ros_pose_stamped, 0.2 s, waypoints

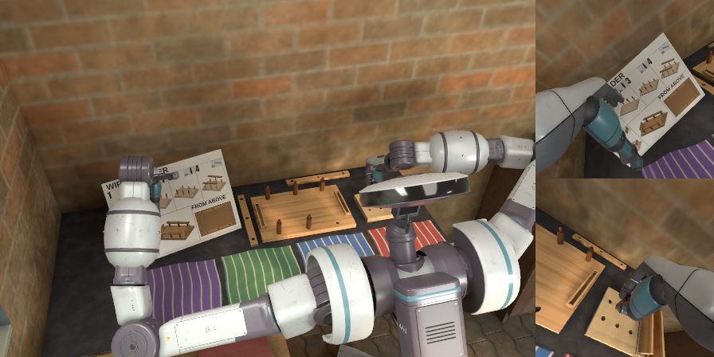R 649 -160 115, 0 1 -100, 100 -1 0, 7, tips 22 45 153, 30 72 154, 5 73 155. L 593 613 247, 0 0 -100, -100 0 0, 119, tips 21 14 152, 30 -130 154, 6 -130 154. Base. Camera -582 509 1261, 76 -17 -63, -22 -97 -1
right_pose: {position: {x: 0.6493, y: -0.1604, z: 0.1150}, orientation: {x: -0.709, y: -0.705, z: -0.002, w: 0.002}}
right_gripper: {position: 0.0069}
right_thumb: {thumb_x: 0.0220, thumb_y: 0.0451, thumb_z: 0.1533}
right_index: {index_x: 0.0295, index_y: 0.0720, index_z: 0.1544}
right_middle: {middle_x: 0.0053, middle_y: 0.0728, middle_z: 0.1552}
left_pose: {position: {x: 0.5934, y: 0.6133, z: 0.2466}, orientation: {x: 0.707, y: -0.707, z: -0.001, w: 0.000}}
left_gripper: {position: 0.1190}
left_thumb: {thumb_x: 0.0214, thumb_y: 0.0135, thumb_z: 0.1519}
left_index: {index_x: 0.0299, index_y: -0.1296, index_z: 0.1536}
left_middle: {middle_x: 0.0058, middle_y: -0.1301, middle_z: 0.1545}
base: {forward: 0.0000, left: 0.0000, turn_left: 0.000}

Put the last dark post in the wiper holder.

right_pose: {position: {x: 0.6352, y: -0.1264, z: 0.1160}, orientation: {x: -0.709, y: -0.705, z: -0.002, w: 0.003}}
right_gripper: {position: 0.0000}
right_thumb: {thumb_x: 0.0220, thumb_y: 0.0551, thumb_z: 0.1503}
right_index: {index_x: 0.0295, index_y: 0.0659, index_z: 0.1524}
right_middle: {middle_x: 0.0063, middle_y: 0.0668, middle_z: 0.1522}
left_pose: {position: {x: 0.5934, y: 0.6134, z: 0.2469}, orientation: {x: 0.707, y: -0.707, z: 0.000, w: 0.000}}
